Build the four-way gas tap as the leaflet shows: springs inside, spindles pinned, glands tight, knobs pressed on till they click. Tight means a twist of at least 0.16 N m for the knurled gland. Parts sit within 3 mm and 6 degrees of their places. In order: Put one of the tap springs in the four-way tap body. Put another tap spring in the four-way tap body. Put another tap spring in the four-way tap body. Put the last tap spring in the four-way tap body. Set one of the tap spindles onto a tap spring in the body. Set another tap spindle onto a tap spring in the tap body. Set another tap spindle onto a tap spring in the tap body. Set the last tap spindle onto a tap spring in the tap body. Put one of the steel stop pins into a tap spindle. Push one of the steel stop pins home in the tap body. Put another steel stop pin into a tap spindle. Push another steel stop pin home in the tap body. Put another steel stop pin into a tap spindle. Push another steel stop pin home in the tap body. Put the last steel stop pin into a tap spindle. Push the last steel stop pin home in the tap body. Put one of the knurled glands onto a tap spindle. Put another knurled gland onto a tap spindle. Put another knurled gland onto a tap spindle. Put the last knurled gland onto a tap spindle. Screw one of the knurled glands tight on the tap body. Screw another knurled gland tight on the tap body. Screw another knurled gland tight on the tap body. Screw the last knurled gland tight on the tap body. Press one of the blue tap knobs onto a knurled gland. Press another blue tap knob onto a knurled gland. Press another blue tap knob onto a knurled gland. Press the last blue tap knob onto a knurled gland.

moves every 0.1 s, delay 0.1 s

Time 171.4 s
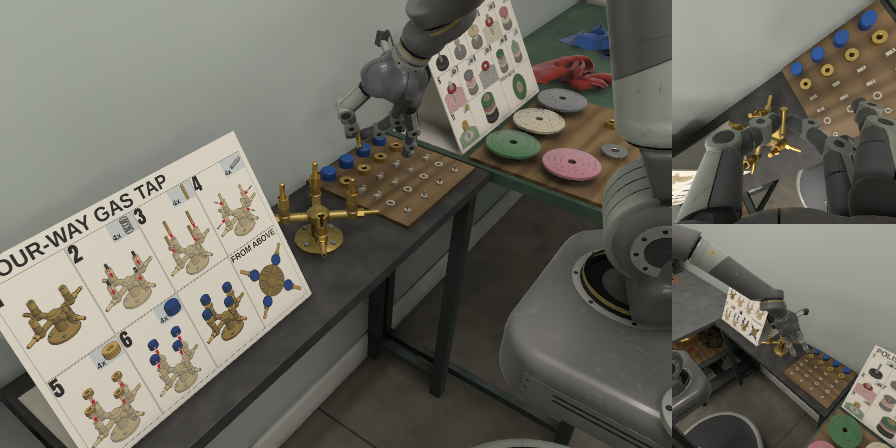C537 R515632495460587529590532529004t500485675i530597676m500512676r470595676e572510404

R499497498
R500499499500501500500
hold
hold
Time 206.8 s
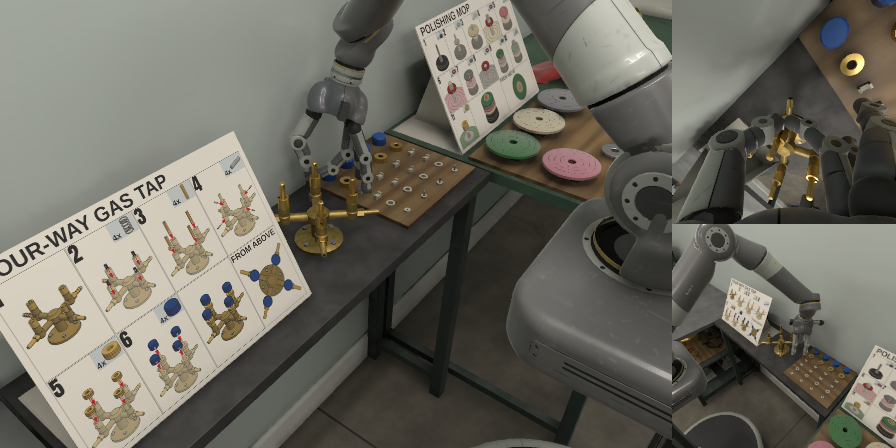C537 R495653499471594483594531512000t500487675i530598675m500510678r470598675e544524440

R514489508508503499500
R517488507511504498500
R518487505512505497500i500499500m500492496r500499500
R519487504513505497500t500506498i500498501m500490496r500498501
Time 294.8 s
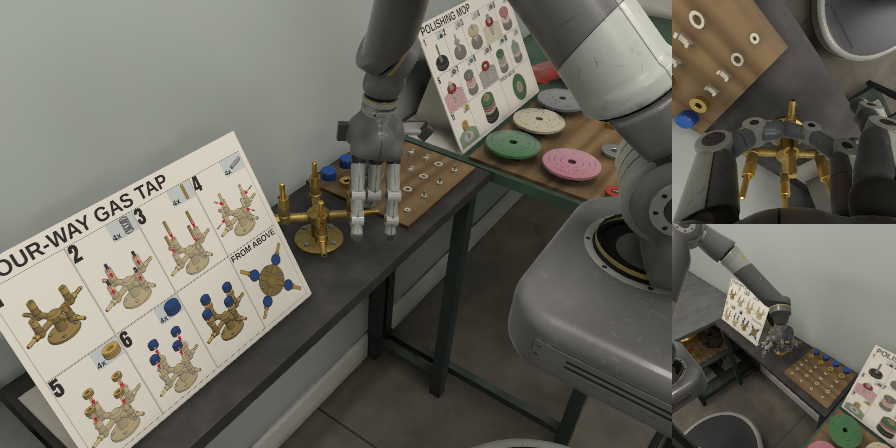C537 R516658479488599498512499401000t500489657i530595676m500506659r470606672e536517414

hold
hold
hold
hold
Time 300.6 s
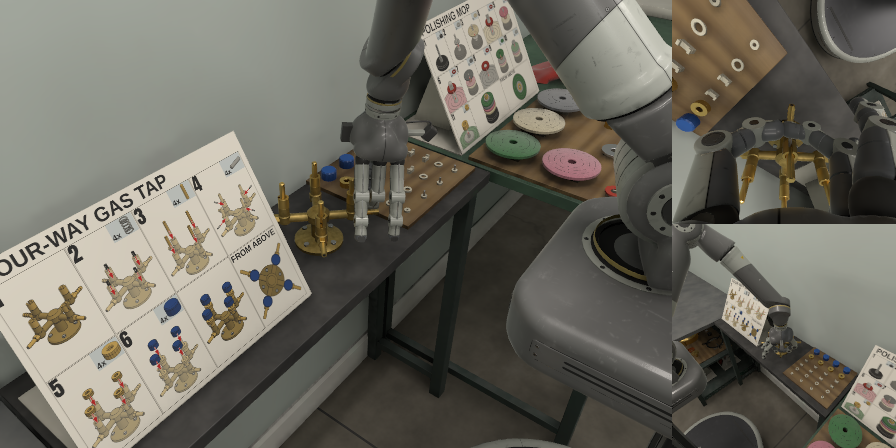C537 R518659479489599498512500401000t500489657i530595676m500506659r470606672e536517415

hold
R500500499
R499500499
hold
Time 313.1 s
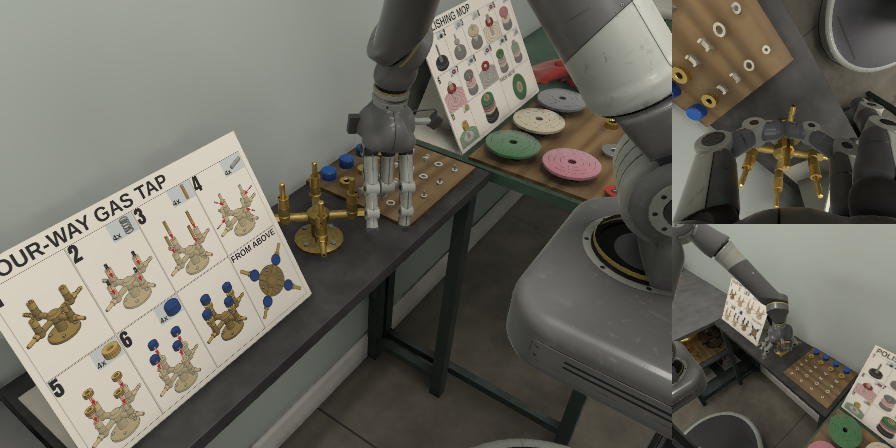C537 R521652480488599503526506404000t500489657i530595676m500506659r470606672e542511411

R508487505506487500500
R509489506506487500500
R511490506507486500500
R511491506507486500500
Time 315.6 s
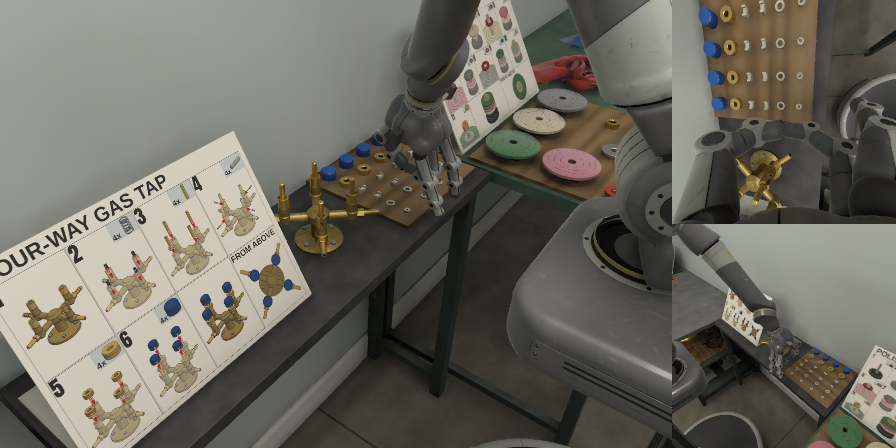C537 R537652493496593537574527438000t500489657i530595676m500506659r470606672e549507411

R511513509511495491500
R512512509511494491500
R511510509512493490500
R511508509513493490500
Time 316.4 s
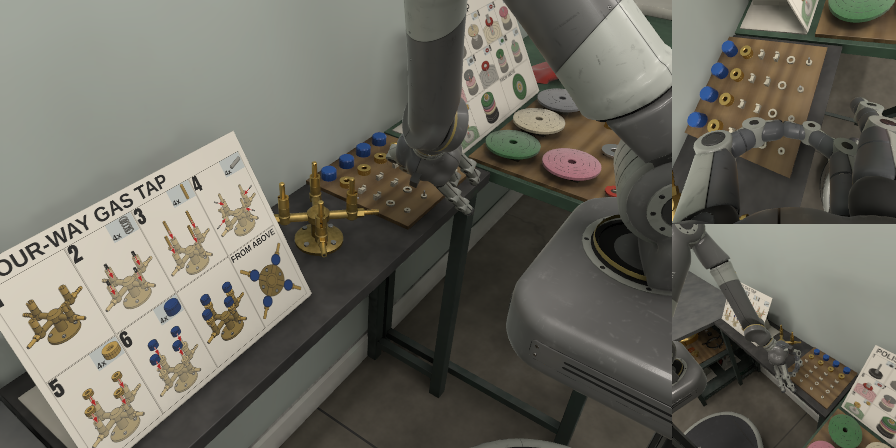C537 R547659501509573568592521466000t500489657i530595676m500506659r470606672e533519414

R505502502512492491500e483518502
R505500501511492491500
R504499500510492492500e484516501
R503498498510492493500e487515504
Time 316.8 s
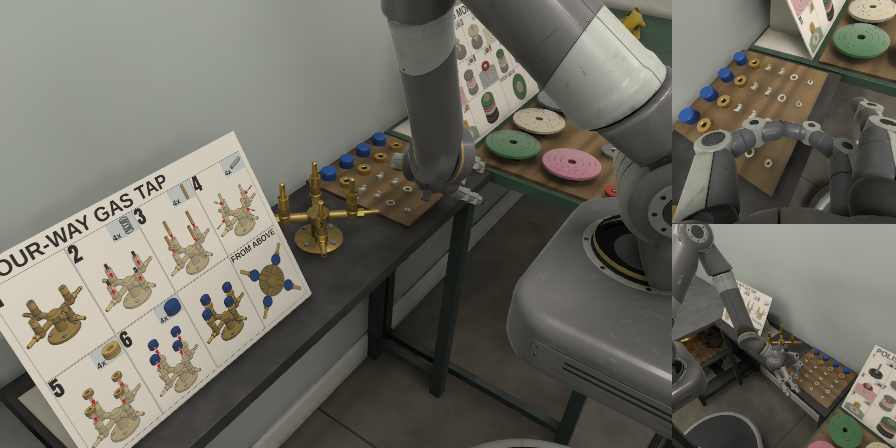C537 R549659502508560580597512481000t500489657i530595676m500506659r470606672e526527415

R503498498509493494500e488515502
R501498498508493495500e488515501
R501497497507494495500e489514501
R501498497506495496500e491512500
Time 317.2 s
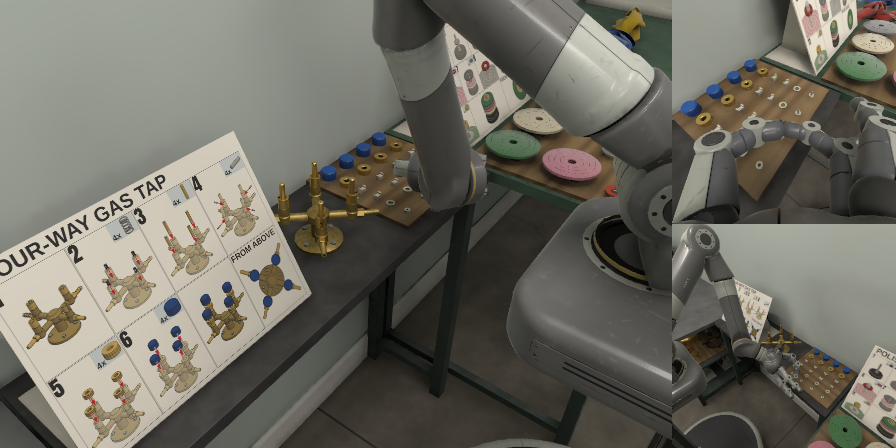C537 R550658501504549587600505493000t500489657i530595676m500506659r470606672e522532416

R501498497505496496500e493511500
R501498497505496497500
R501498498504497498500e495508501
R500499499503498499500
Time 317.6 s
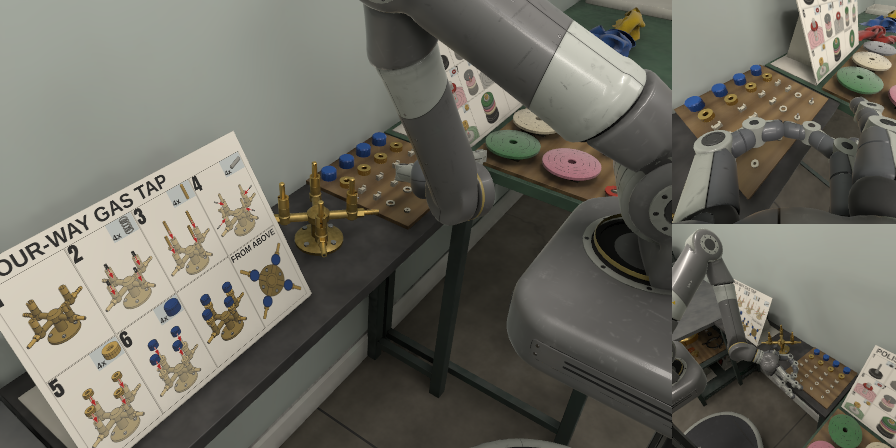C537 R550657500501543590600500499000t500489657i530595676m500506659r470606672e519537416

R500499500
hold
R500500500500500499500
R500500500
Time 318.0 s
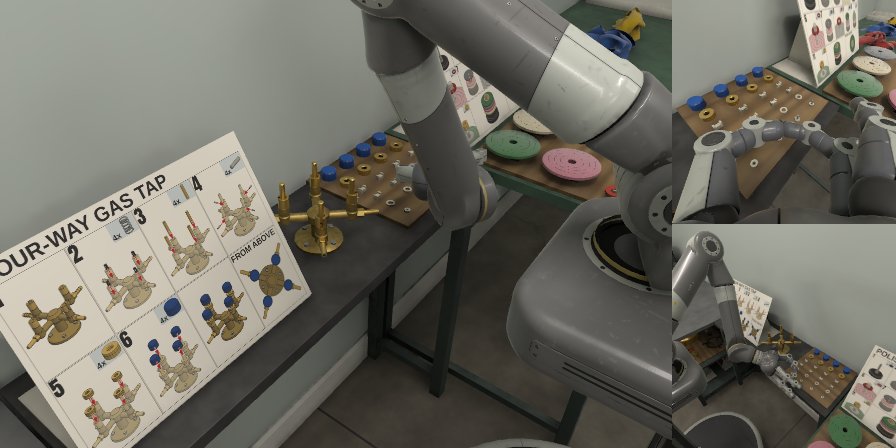C537 R550657500500542591600499500000t500489657i530595676m500506659r470606672e518537415

hold
Rt500508496m500491494
Rt500502503m500494500r500504497
Rt500482517i500498501m500519517r500505496
Rt500449524i500497501m500548524r500513490
Rt500428517i500496502m500573517
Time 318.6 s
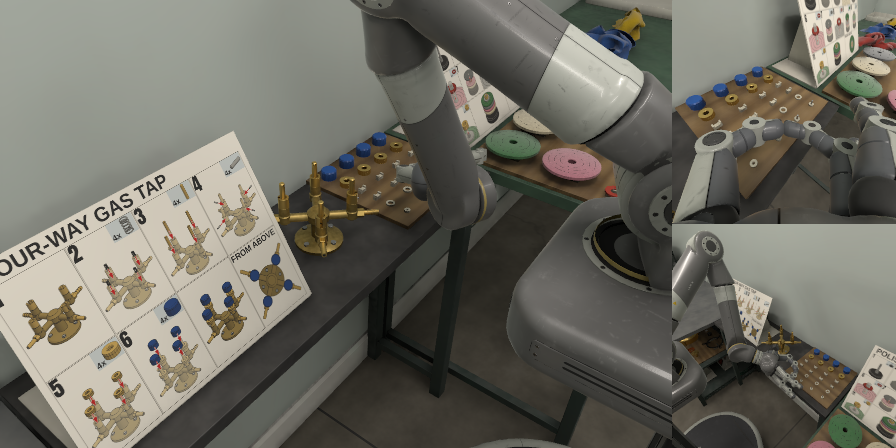C537 R550657500501542591600499500008t500482666i530594677m500514669r470606672e518537415

Rt500437505m500559505
Rt500457495r500508494
Rm500520494r500507495
Rt500490496r500505496
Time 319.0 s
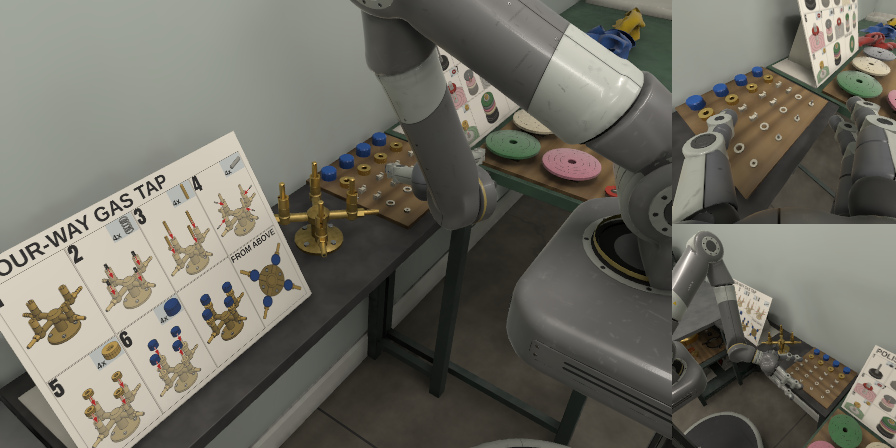C537 R550657500501542591600499500143t500414678i530591678m500580681r470615665e518537415

Rt500498499i500497500m500504498r500508493
R500501500501500500500t500508499i500489500m500490499
R500504501503500500500t500511500i500489500
R499507501505500500500t500511499i500489499m500490499
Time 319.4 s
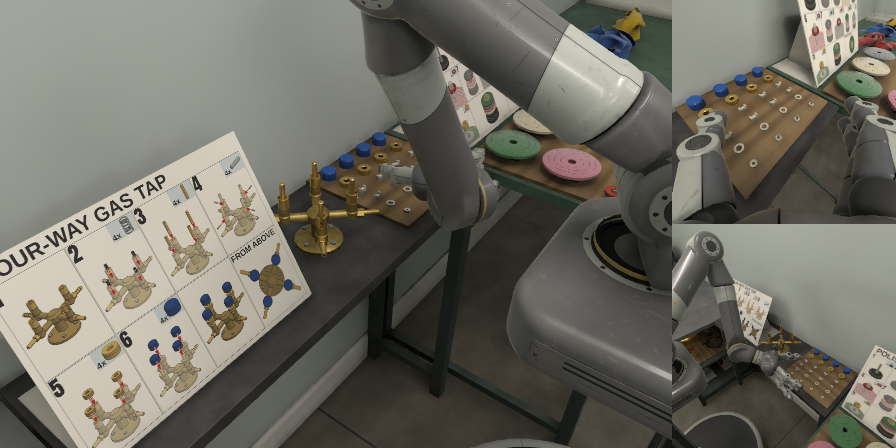C537 R550657500501540591600499500144t500414677i530583679m500582679r470621660e517540415

R498509501506500500500t500509499i500490499m500489499
R499510501506500500500t500507500i500489500m500488500r500503497
R499511501506500500500t500506500i500488500m500488500
R500511501507500500500t500506499i500488500m500487500
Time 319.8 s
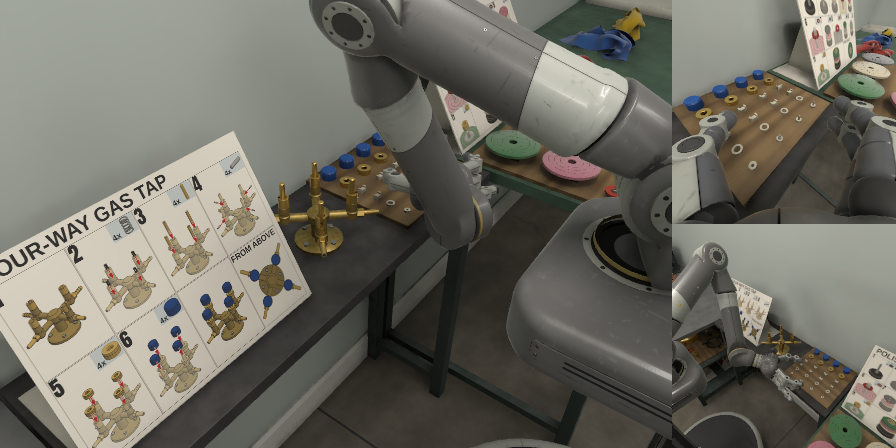C537 R550661501501532595600499500120t500424676i530570678m500568678r470622659e510552414

R499510501507500500500t500507499i500488500m500488500e489530500
R499510502506500500500t500508499i500488500m500488500
R499510502506500500500t500509500i500488500m500487500
R499509501506500500500t500510500i500488500m500488500
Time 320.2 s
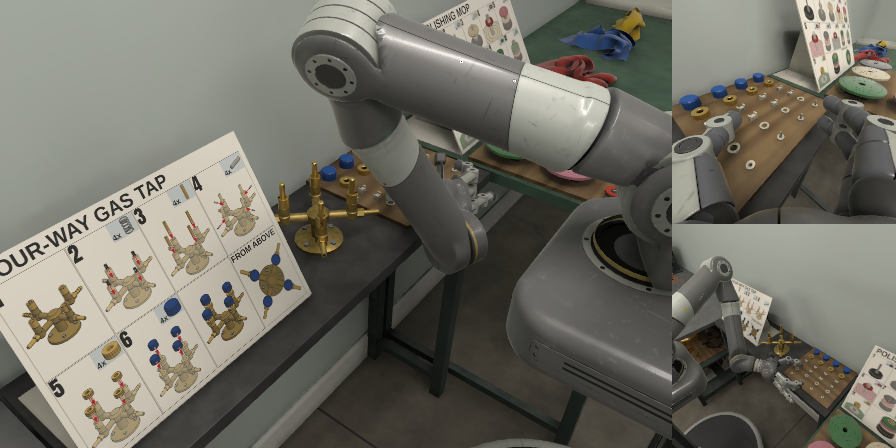C537 R549665502501523597600499499098t500432676i530556678m500554678r470621660e505565414

R499508501505500500500t500510500i500488500m500488500
R500507501504500500500t500511500i500488500m500488500
R500505500503500500500t500511500i500488500m500488500
Rt500511500i500488500m500488500
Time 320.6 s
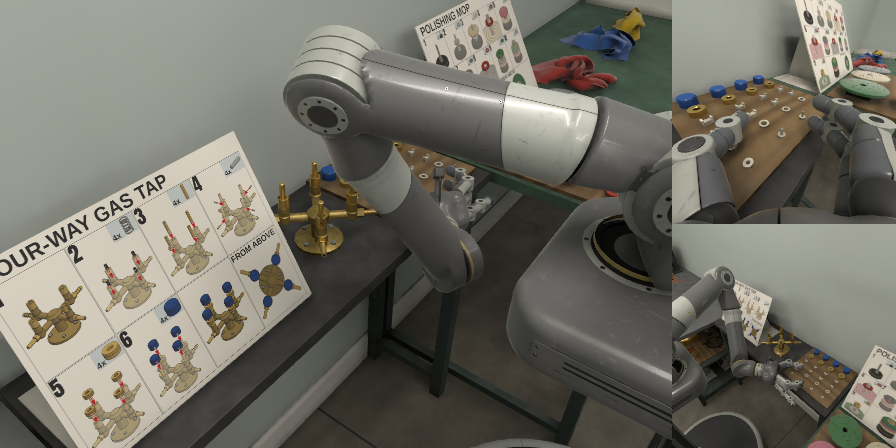C537 R549669502501515599600499500073t500443676i530542678m500539678r470621660e503574412

Rt500512500i500488500m500488500
Rt500512500i500488500m500488500
Rt500512500i500488500m500488500
Rt500512500i500489500m500495500
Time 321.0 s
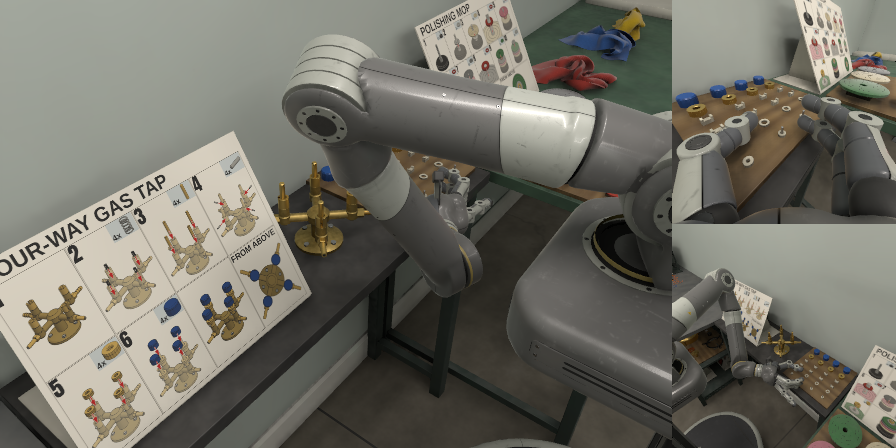C537 R549669502500515599600499500046t500456676i530528678m500525678r470621660e503574412

Rt500512500i500495500m500495500
Rt500512500i500495500m500497500
Rt500512500
Rt500512500
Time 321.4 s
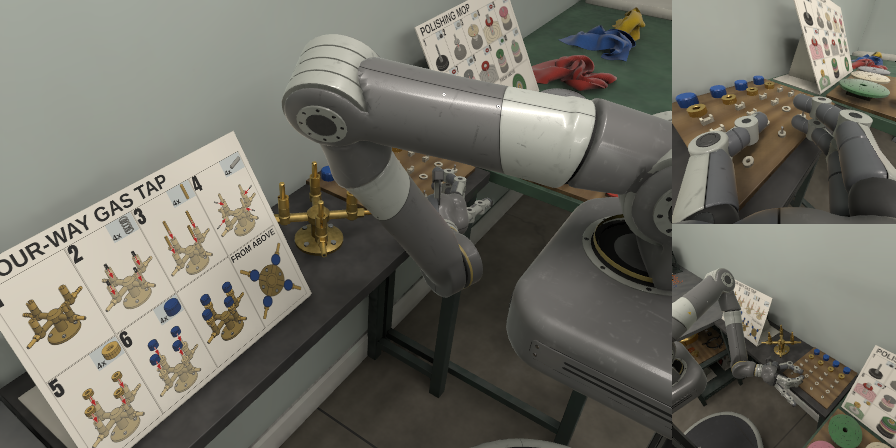C537 R549669502500515599600499500027t500469676i530520678m500519678r470621660e503574412

Rt500502499i500497499m500497499r500503497
Rt500505498i500494498m500494498r500501499
Rt500504500i500501500m500500501r500503497
R500501501t500506499i500498499m500498499r500503497
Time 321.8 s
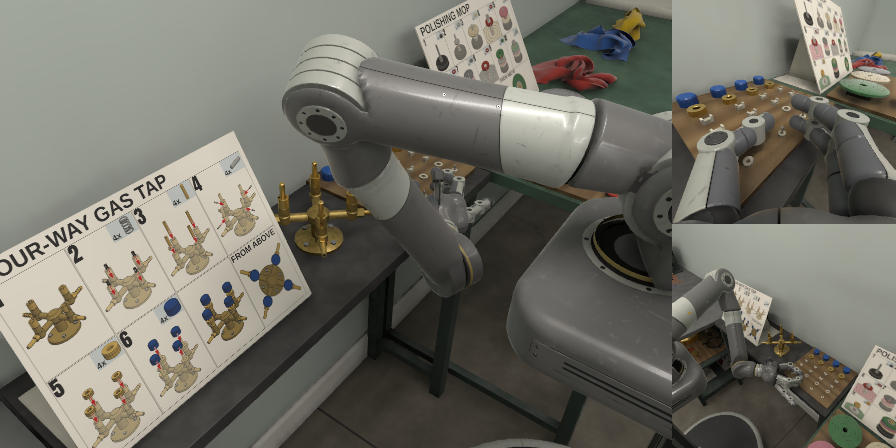C537 R549669502500515599600499500016t500476675i530515677m500515677r470620661e503574412

R500502501t500499501i500503501m500502501r500505496
R500503501t500499500i500500501
R500504501t500503499i500497499m500497499r500502498
R500504501t500499500i500501500m500501500r500502498
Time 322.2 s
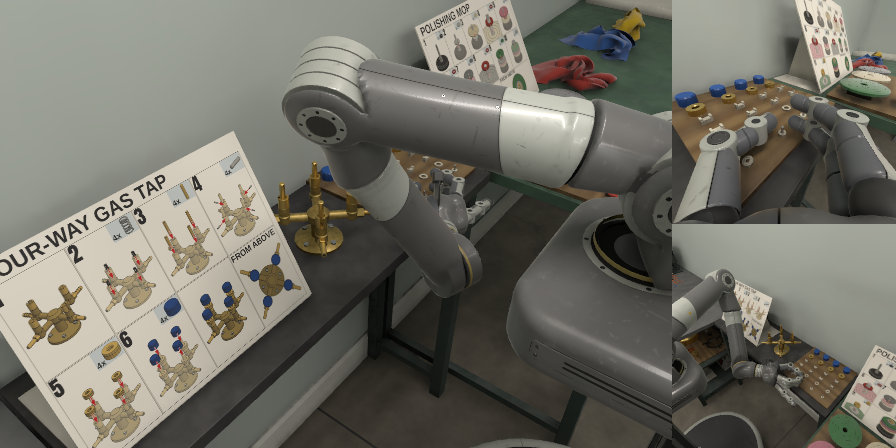C537 R549670502500515599600499500015t500478675i530517678m500516678r470623658e503575413

R500504502t500505499i500497499m500497499r500498502
R500504502t500499501i500502501m500502501r500502498
R500503501t500503500i500498500m500498500r500499501
R500502500t500507498i500494498m500494498r500496503
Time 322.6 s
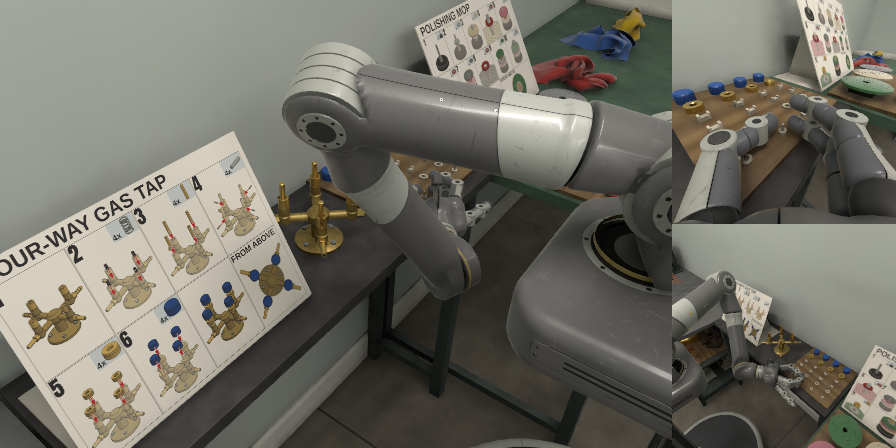C537 R549672503500515599600499500012t500480675i530515677m500515677r470623658e503577413

R500502500t500499500i500501500m500501500r500502498
Rt500499501i500503501m500503501r500505496
Rm500505502r500508493
Rr500505496
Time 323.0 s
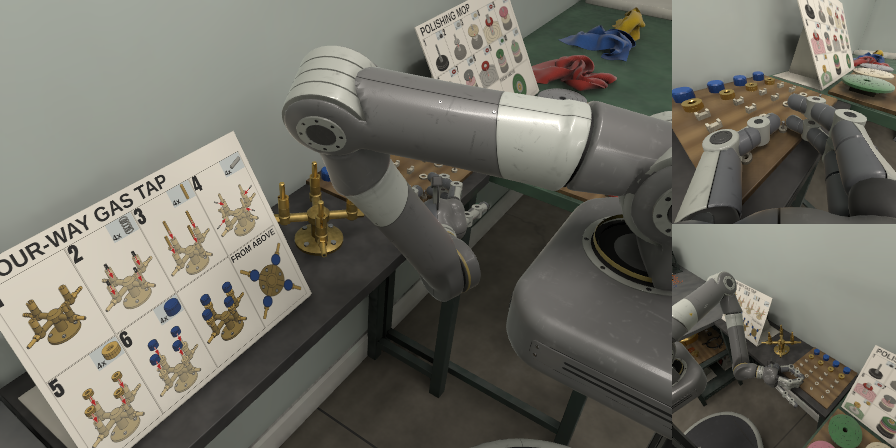C537 R549672503500515599600499500010t500481675i530515677m500515677r470622659e503578413

hold
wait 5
Rt500501500i500498500m500498500
Rt500505500i500495500m500495500
hold
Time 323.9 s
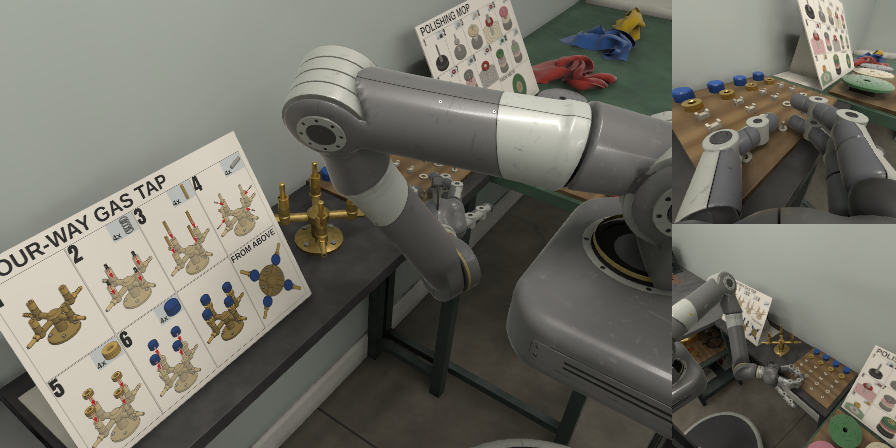C537 R549672503500515599600499500010t500481676i530515678m500515678r470625657e503578413

Rt500505500i500495500m500495500
Rt500505500i500495500m500495500
Rt500505500i500495500m500495500
Rt500501500i500499500m500499500
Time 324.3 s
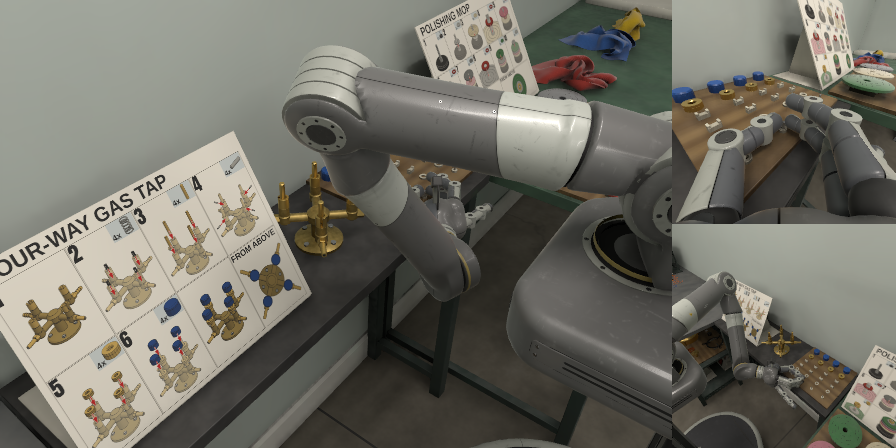C537 R549672503500515599600499500001t500486676i530509678m500511679r470625657e503578413

Rt500502499i500499499m500497498r500498502
Rt500505497i500498498m500494497r500493506
Rt500506497i500496498
Rt500507497m500493497r500492506
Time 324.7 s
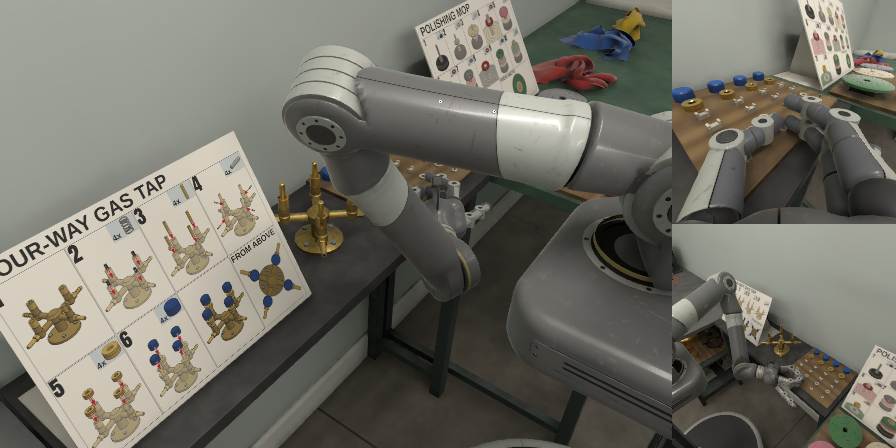C537 R549672503500515599600499500000t500487675i530507677m500510678r470620661e503578413

Ri500497499r500492506
Rr500492506
Rr500492505
Rt500505498r500492505
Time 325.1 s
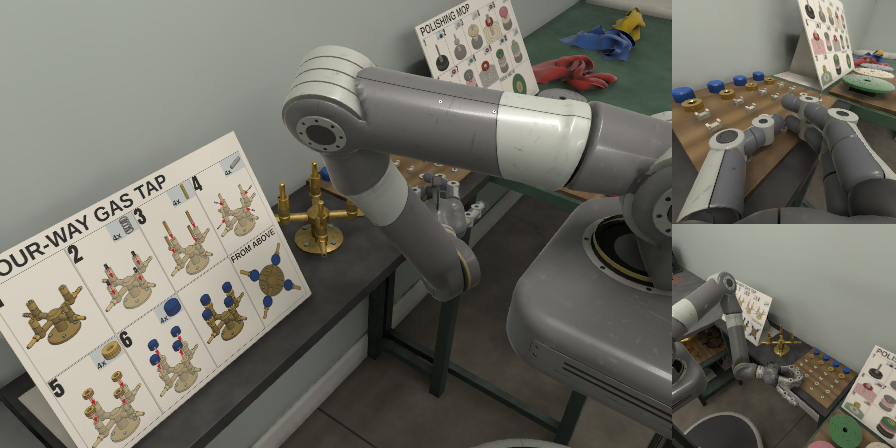C537 R548672503500515599600499500000t500488675i530504676m500511678r470611668e503578413

Rr500492505
Rr500492505
Rr500492505
hold
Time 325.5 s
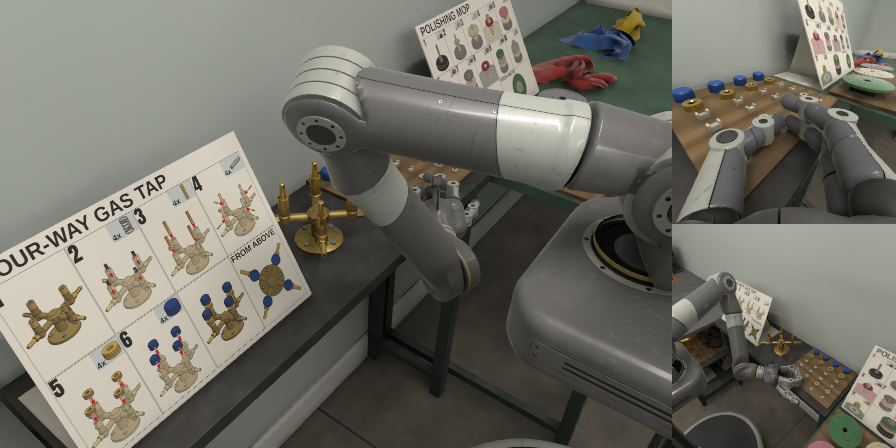C537 R548672503500515599600499500000t500488675i530504676m500510678r470601674e503578413

R501499500
hold
R500498501
R500497500
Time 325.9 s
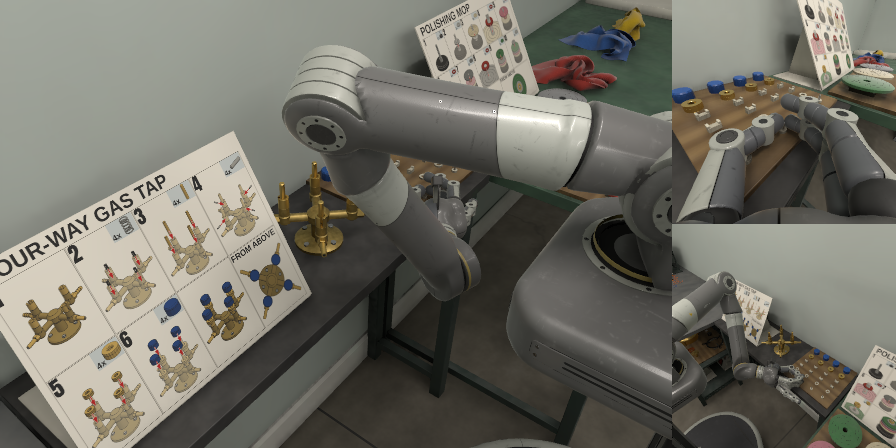C537 R549672503500515599600499500000t500488675i530504676m500511678r470598675e503577413

hold
hold
hold
hold
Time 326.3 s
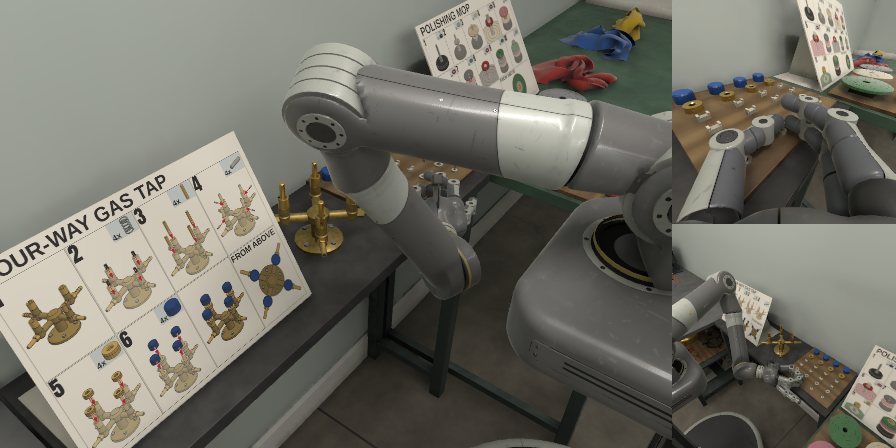C537 R549671503500515599600499500000t500488675i530504676m500511678r470598675e503577413

hold
hold
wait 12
R500498501
R500495500500500501500
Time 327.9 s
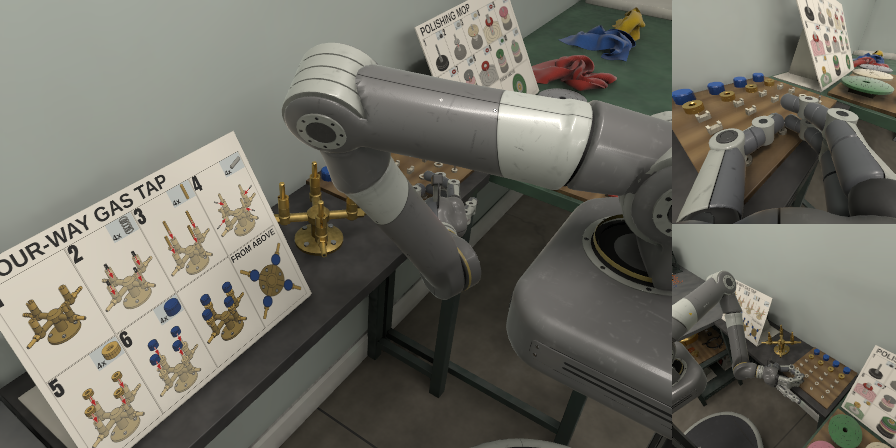C537 R549671503500515599600499500000t500488675i530504676m500511678r470598675e503576413

R501488499499503502500
R503481498498507504500
R504474496498511507500e514451509
R505471494498514510500
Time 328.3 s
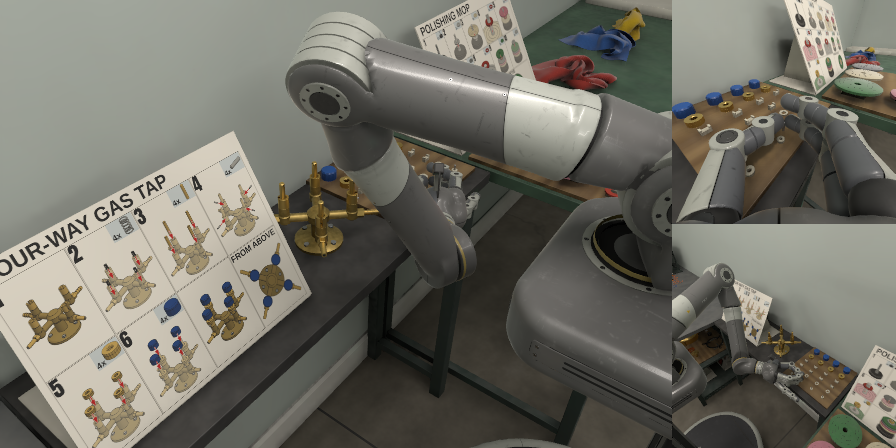C537 R550663502509517598599506490000t500488675i530504676m500511678r470598676e506562415

R505474491499515511500m500492497r500501499
R504479488501515511500
R501483486502514512500
R500486485502514513500r500498500
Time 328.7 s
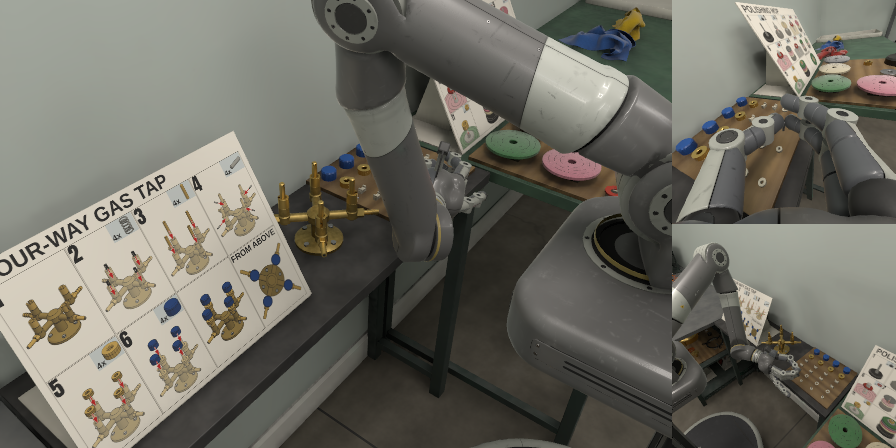C537 R552653497527521594592523468000t500488675i530504676m500511678r470599675e514544416

R499489485502514513500
R497491486502513513500r500497501
R495492487501512514500
R495493488501512515500
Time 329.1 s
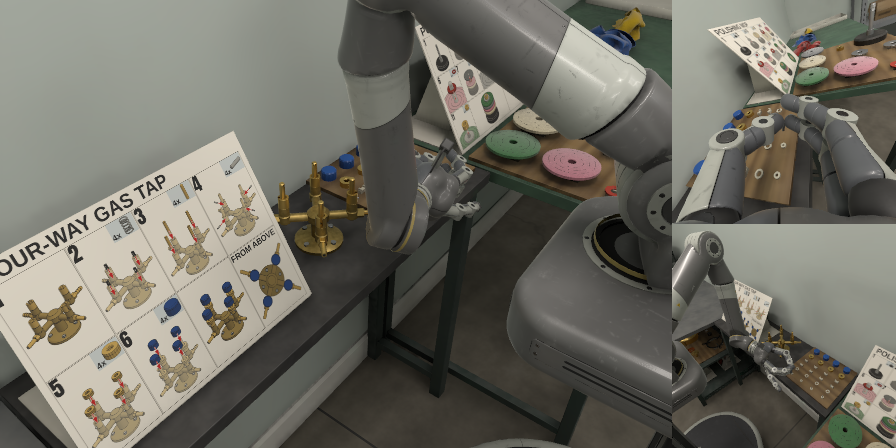C537 R551649490540526588577542452000t500488675i530504676m500511678r470596676e521534416

R496494490500512515500
R495494491500511515500
R495494491500511515500
R495494491499511515500
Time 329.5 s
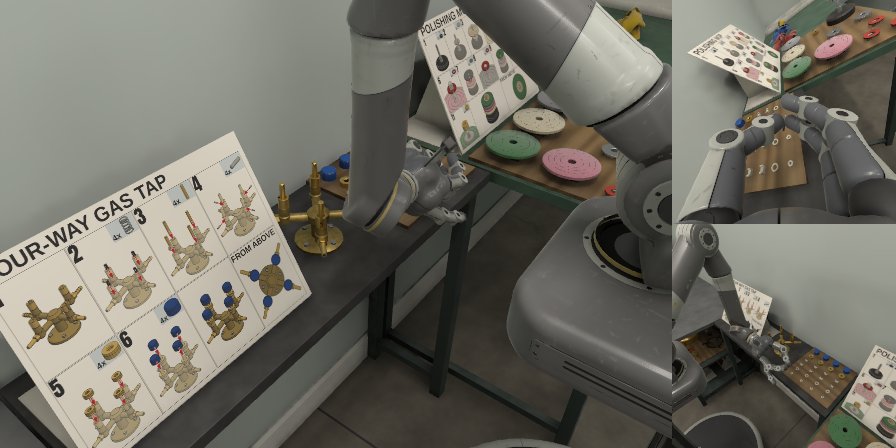C537 R549647485547536580556558441000t500488675i530504676m500511678r470596676e528525417

R495494493498511515500
R494494493498511515500e524482506
R493494492499511515500
R493494492499511515500
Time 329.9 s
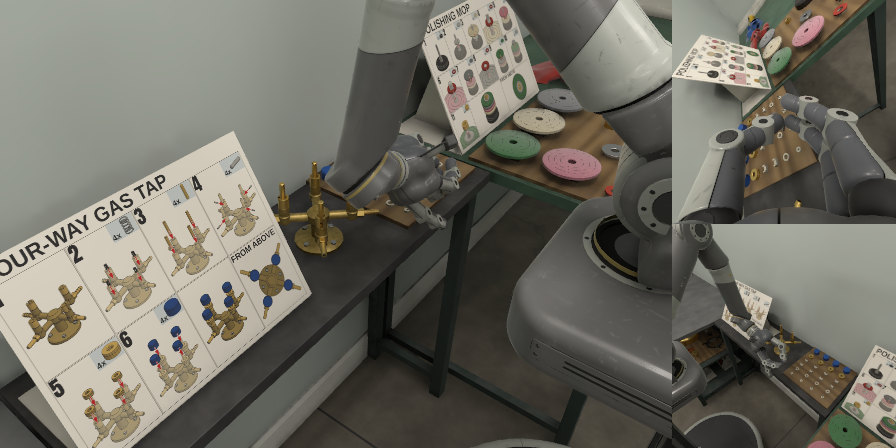C537 R546644481550549571530567432000t500488675i530504676m500511678r470596676e538517419

R493493491498511515500
R492493491497510516500
R491494491497510516500
R491494490498511515500
